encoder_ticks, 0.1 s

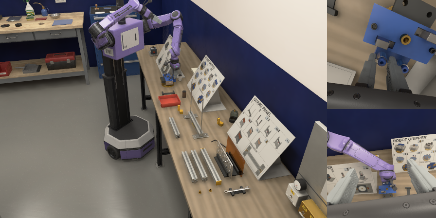R joints 130 39 101 116 86 69 18, 389 48 560, 47 67 -57, 82 -57 0, 94. L joints 114 31 42 107 86 61 -72, 462 155 84, 0 0 -100, -88 47 0, 24. Torso joints 815. Base. Camera 1741 -1558 1138, -53 65 -54, 78 63 -2
3528,2495,3193,3373,3031,2830,2249,94,3345,2400,2523,3267,3032,2738,1234,24,815,0,0,2048

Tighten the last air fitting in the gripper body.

3528,2495,3193,3373,3031,2830,2249,94,3339,2412,2531,3276,3017,2747,1709,24,815,0,0,2048
